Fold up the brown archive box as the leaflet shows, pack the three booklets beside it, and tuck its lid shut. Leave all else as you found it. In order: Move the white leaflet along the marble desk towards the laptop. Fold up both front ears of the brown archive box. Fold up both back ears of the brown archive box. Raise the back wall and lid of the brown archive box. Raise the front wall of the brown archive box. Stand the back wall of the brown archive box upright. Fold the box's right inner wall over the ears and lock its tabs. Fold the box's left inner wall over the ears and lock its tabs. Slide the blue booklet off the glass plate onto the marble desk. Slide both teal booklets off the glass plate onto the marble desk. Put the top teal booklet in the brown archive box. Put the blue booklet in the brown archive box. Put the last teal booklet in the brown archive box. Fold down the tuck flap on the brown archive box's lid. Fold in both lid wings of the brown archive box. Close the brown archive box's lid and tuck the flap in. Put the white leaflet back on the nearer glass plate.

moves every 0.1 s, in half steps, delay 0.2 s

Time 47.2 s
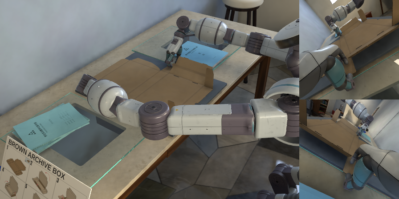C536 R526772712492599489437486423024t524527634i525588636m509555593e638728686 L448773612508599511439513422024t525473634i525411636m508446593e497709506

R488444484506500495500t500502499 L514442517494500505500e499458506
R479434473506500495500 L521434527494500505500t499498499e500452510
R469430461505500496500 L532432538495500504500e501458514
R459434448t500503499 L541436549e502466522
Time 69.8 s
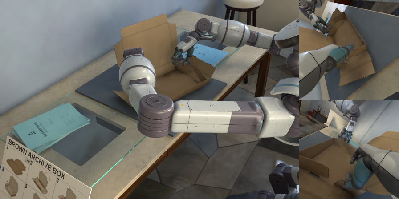C536 R533756680472594481423466445023t525528633i525589635m509555593e673737691 L473751610455589504437471428000t584382599i533399630m507395637e497684482

Rt499498500
hold
L500510500i501499501
L495516506
Rt500499501 L489526511
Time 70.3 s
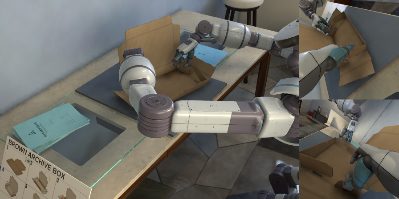C536 R534757679472594480424466445024t524527633i525589635m509555593e674737691 L473751610455589504437471428000t584382599i533399629m507395637e497685482

L485532517
L484534518
L485532517
Rt499500501 L488528514
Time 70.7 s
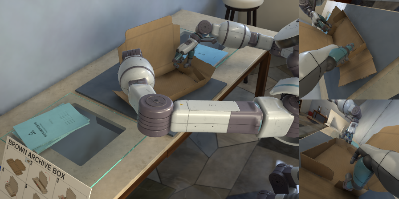C536 R534757679472594480424466445024t524527633i525589635m509555593e674737691 L470755613455589503437471428000t584382599i533399630m507395637e496687486

L492520509i500500501
Rt499500500 L495514504
Le501492502
hold
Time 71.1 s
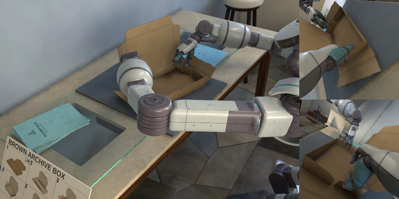C536 R534757679472594480424466445024t524528634i525589635m509555593e674737691 L468759615455589503437471428000t584382599i533399630m507395637e496689489

hold
Li500499500
hold
R498502501 L499508498
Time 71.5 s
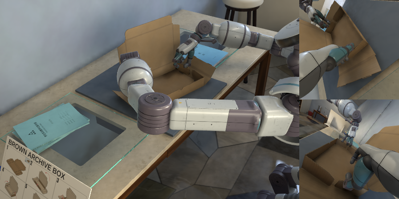C536 R534757679472594480423466445023t524528633i525589635m509555593e674737690 L468759615455589503437471428000t584382599i533400630m507395637e496688489

R502482503502500499500 Li501499500
R511460507502500496500 L499510498
R530436509504500495500
R553428512505498494500e534454517 Lm500499501
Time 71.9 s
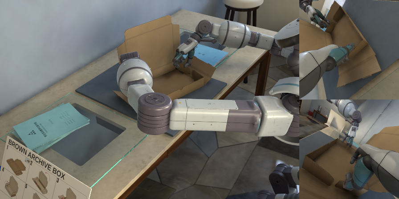C536 R535754679473594481423467445024t524528633i525589635m509555593e674735691 L468759616455589504437471428000t584382599i533399630m507396637e496688489

R575438515505498494500t501500500
R583460516502500496500
R556480510
R518496504
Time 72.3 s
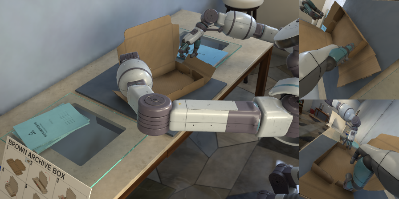C536 R548741682477596484422472444024t524528633i525589635m509555593e685727694 L468759615455589504437472428000t584382599i533400630m507396637e496689489

L499510498m501499501
hold
hold
hold
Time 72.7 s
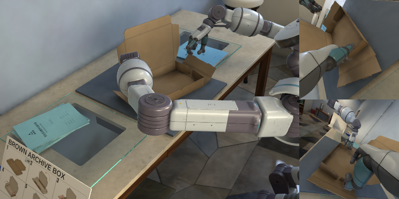C536 R552739682477596484422472444024t524528633i525589635m509555593e687726694 L468759616455589504437471428000t584382599i533399630m507395637e496688489

R501502502
hold
hold
Lm499499500
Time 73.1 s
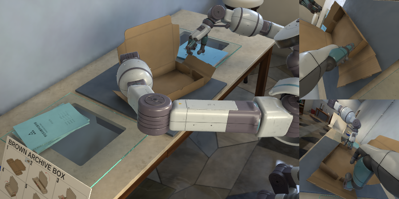C536 R553739683477596484422472444024t524528633i525589635m509555593e688726694 L468759616455589504437471428000t584382599i533399630m507395638e496688489

hold
Lm499498500
Rt500499501i500502502
Rt500494510i499510512m499501514
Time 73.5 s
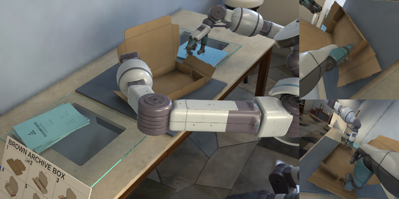C536 R553739682477596484422472444024t524528633i525589635m509555593e688726694 L468759616455589504437471428000t584382599i533399630m507395637e496688489

Rt501480519i501525519m498511538
Rt500469517i503532515m497546555 Lm500499501
Rt498467508i505526506m498571544
Rt497479501i505512501m499562522
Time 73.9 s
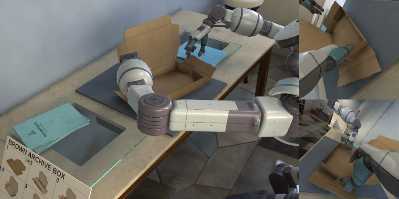C536 R553739682477596484422472444062t525509652i525614654m507567633e688726694 L468759616455589504437471428000t584382599i533399630m507395637e496688489

Ri503506499m500534504
Rt498497499m500511499
hold
R508502507t499504501i500495501m500497500
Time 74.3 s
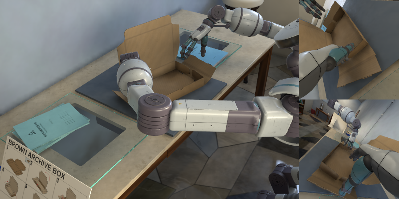C536 R553739682477596484422472444119t522488652i530629654m506629655e688726694 L468759616455589504437471428000t584382599i533399630m507395637e496688489

R519506515498500501500t500508501i500491501m500493500
R527506522497500502500t500511501i500489500m500490500
R530506522495500504500t500511500i500490500m500489500 Li501500500
R530508522t500510500i500490500m500489500
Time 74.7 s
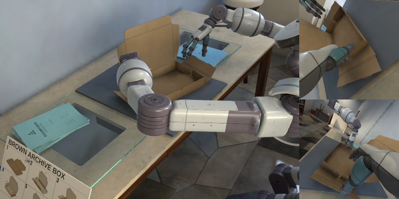C536 R556740685476596483422471444106t521495653i530620655m506623654e691727693 L468759616455589504437471428000t584382599i533399630m507395637e496689489

R530508522498500504500t500510500i500490500m500489500e533494497
R530506522498500504500t500511500i500489500m500489500 Li500500501m499499501
R530508522497500502500t500511500i500489500m500489500
R528508524497500502500t500511500i500489500m500489500
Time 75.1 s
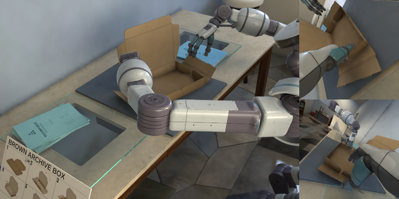C536 R563741690473595481423468445079t521508653i530607655m506609654e699726693 L468759616455589504437471428000t584382599i533400630m507395637e496688489

R528508524497500502500t500510500i500489500m500489500
R530508522497500502500t500509500i500489500m500489500 Li501499500
R530506522497500502500t500509500i500489500m500489500
R526508520497500502500t500509500i500495500m500495500
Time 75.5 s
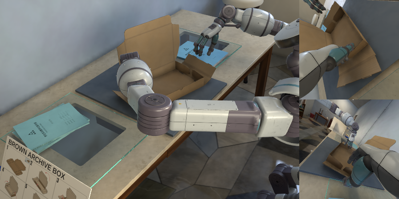C536 R570742694471594479424465445053t521520653i530593655m506595654e705726691 L468759615455589504437471428000t584382599i533400630m506395638e496688489

R523510520t500503500i500497500m500495500 Li501499500
R519512515497500502500t500503500i500499500m500497500 Lm500498501
R513512510498500504500i500497500m500499500e518496496 Lm501498500
R511516507498500504500t501509498i500493498m500497499
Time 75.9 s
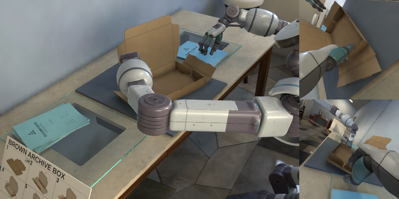C536 R575744698469592478425462446039t521527653i530586655m506587655e710726690 L468759616455589504437471428000t584382599i533400630m506395638e496688489

R509516508t500502500i501500500m500499500
R508516507497500502500i500502500
R506516505 Lm500500501
R504522505498500501500
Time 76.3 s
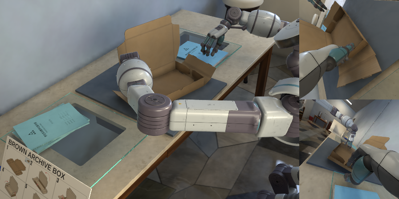C536 R577747700467591476426459447034t522531653i530584654m506586654e713726689 L468759616455589504437471428000t584382599i533400630m507394637e496688489

R501524504498500501500 L503510500
R498528501498500501500 L504510502
R496532498 L507510502i500499501
R495536496 L507510502m500499500
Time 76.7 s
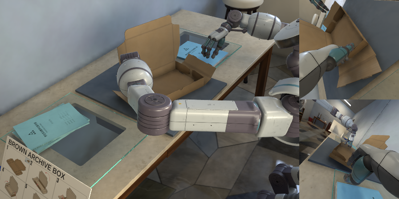C536 R578752700466591475426458447035t522530653i530585654m506586654e714728689 L468759616455589504437471428000t584382599i533400630m507395638e496689489

R495538496 L505510504
R483530488498500501500e494508499 L504512502
R461512472496500505500
R445500462495500506500 L502512499
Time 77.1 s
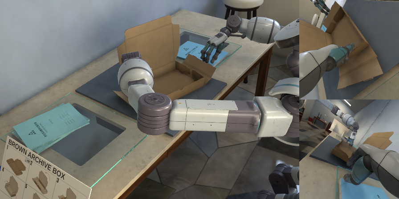C536 R576760699465590475427457447035t522530653i530585654m506585654e713731688 L470759617455589504437471428000t584382599i533400630m507395637e496689490

R440498455495500509500 L499516498
R442488459495500509500m500501500 L499520498i501499500
R449474464e465506507 L500520497
R455464469 L500520497i502499500m499499501
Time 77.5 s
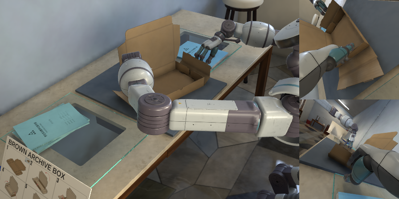C536 R564758690460587471429451449035t521530653i530585654m506585654e706736688 L470760617455589504437472428000t584382599i532399630m507395637e496689490

R459462471 L500520497
R458474469504500495500m500502501 L499522498
R453492468510500487500
R450508468517500476500 Li502498502
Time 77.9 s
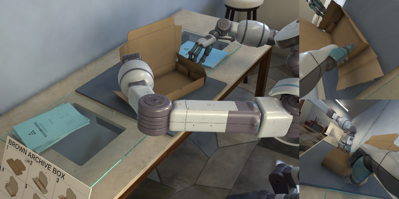C536 R555751683461587472429452449035t521530653i530585654m506585654e698735690 L470761617456589504437472428000t584382599i533400629m507396637e496690490

R454520470522500470500m500501500 L498520497m499498501
R463526475524500469500e434464513
R474528482524500469500i500504501m500501500 Lm499497501
R481530489524500469500m500502501 Li503498502m500497501
